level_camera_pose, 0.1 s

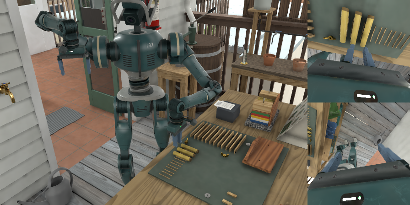R -376 476 1204, 0 100 0, -100 0 -7, 110. L 97 841 1131, 3 100 -2, -59 0 -81, 27. Base. Camera 920, -1 47 88, 100 3 0
R406619551500600500400500493110 L524710533503600498441500419027 B500500500

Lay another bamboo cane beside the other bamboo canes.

L521711530503600497441500419027
